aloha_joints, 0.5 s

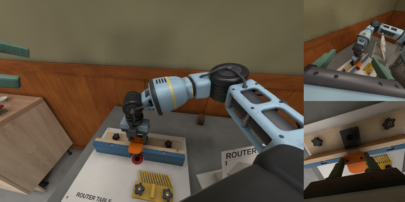R joints 109 23 -109 101 -84 74 105, 433 -78 147, 1 0 -100, -50 -87 -1, 59. L joints 85 44 -26 112 -71 78 -17, 401 140 526, 25 -88 -40, -96 -17 -21, 110. Torso joints 510. Base. Camera 106 -31 592, 77 -28 -57, -34 -94 0
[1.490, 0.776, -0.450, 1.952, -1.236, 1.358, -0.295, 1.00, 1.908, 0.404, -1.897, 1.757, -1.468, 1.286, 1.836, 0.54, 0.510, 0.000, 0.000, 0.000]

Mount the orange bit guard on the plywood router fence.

[1.489, 0.777, -0.449, 1.951, -1.235, 1.358, -0.296, 1.00, 1.898, 0.393, -1.903, 1.738, -1.473, 1.287, 1.827, 0.43, 0.510, 0.000, 0.000, 0.000]
